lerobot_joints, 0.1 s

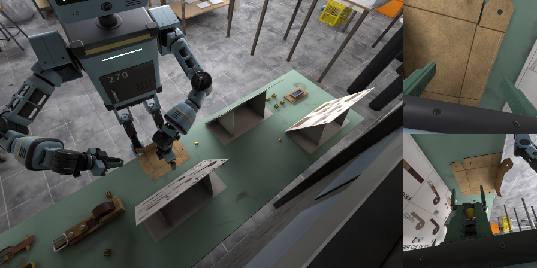R joints 70 56 -60 102 106 -71 -63, 453 -203 1014, -2 65 -76, -99 -13 -9, 17. L joints 89 8 -105 75 82 -71 -13, 461 2 845, -1 -1 -100, 100 10 -1, 109. Torso joints 500. Base. Camera 932 -102 1795, -46 30 -83, 50 86 3
{"right_j1.pos": 70.3, "right_j2.pos": 56.0, "right_j3.pos": -60.0, "right_j4.pos": 101.8, "right_j5.pos": 106.2, "right_j6.pos": -71.4, "right_j7.pos": -62.8, "right_grip.pos": 15, "left_j1.pos": 88.5, "left_j2.pos": 7.5, "left_j3.pos": -104.9, "left_j4.pos": 75.5, "left_j5.pos": 81.7, "left_j6.pos": -70.8, "left_j7.pos": -13.4, "left_grip.pos": 99, "t1.pos": 500.2, "forward.pos": 0.0, "left.pos": 0.0, "turn_left.pos": 0.0}

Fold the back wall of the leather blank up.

{"right_j1.pos": 70.3, "right_j2.pos": 56.0, "right_j3.pos": -59.9, "right_j4.pos": 101.8, "right_j5.pos": 106.2, "right_j6.pos": -71.3, "right_j7.pos": -62.9, "right_grip.pos": 0, "left_j1.pos": 85.8, "left_j2.pos": 6.7, "left_j3.pos": -105.7, "left_j4.pos": 73.5, "left_j5.pos": 80.1, "left_j6.pos": -69.1, "left_j7.pos": -13.8, "left_grip.pos": 99, "t1.pos": 500.3, "forward.pos": 0.1, "left.pos": 0.0, "turn_left.pos": 0.0}
